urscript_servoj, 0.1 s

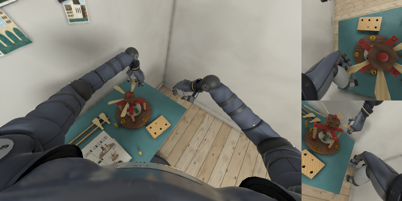R joints 36 35 -47 104 52 -65 -8, 521 -101 263, 5 -3 -100, 58 81 1, 30, tips 15 25 124, 24 69 125, 7 70 126, -9 40 65, -21 39 60. L joints 57 22 -58 62 59 -88 -55, 592 202 227, -5 53 -85, -6 85 53, 15, tips 17 -24 106, 17 -66 108, 6 -43 71, -10 -40 63, -21 -40 57. Torso joints 881. Base. Camera 119 10 818, 52 8 -85, 15 -99 0
servoj([0.6229, 0.6151, -0.8199, 1.8156, 0.9012, -1.1302, -0.1444]) # right
rq_move(176) # right
set_thumb([0.015, 0.025, 0.124]) # right
set_index([0.024, 0.069, 0.125]) # right
set_middle([0.007, 0.070, 0.126]) # right
set_ring([-0.009, 0.040, 0.065]) # right
set_little([-0.021, 0.039, 0.060]) # right
servoj([0.9877, 0.3875, -1.0039, 1.0842, 1.0317, -1.5330, -0.9554]) # left
rq_move(215) # left
set_thumb([0.017, -0.024, 0.106]) # left
set_index([0.017, -0.066, 0.108]) # left
set_middle([0.006, -0.043, 0.071]) # left
set_ring([-0.010, -0.040, 0.063]) # left
set_little([-0.021, -0.040, 0.057]) # left
set_torso([0.881])
set_base([0.000, 0.000, 0.0000])

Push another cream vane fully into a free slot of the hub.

servoj([0.6231, 0.6151, -0.8197, 1.8144, 0.9021, -1.1296, -0.1454]) # right
rq_move(177) # right
set_thumb([0.015, 0.024, 0.125]) # right
servoj([0.9770, 0.3970, -1.0034, 1.1086, 1.0302, -1.5350, -0.9433]) # left
rq_move(221) # left
set_thumb([0.017, -0.026, 0.106]) # left
set_index([0.018, -0.062, 0.107]) # left
set_base([0.000, 0.000, 0.0001])
